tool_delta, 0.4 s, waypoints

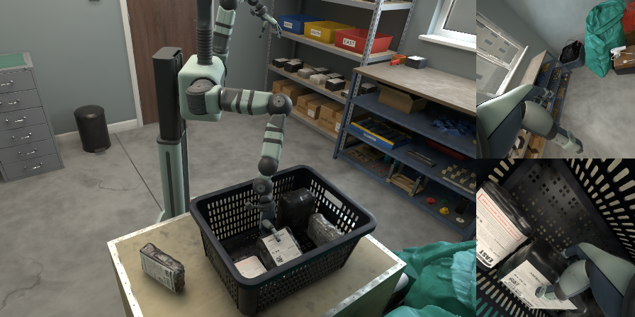R 160 845 771, 43 42 -80, -20 91 37, 56, tips 12 6 105, 17 78 107, 3 71 106, -11 72 102. L 181 368 1748, 0 100 0, -100 0 8, 81, tips 13 10 103, 18 -89 104, 3 -89 105, -11 -90 102. Base. Camera 927, 2 55 84, 100 -4 0

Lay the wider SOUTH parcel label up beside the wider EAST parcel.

R499511516488500500504t500498500i500504499m500503500r500504500 L500500500 B500500500
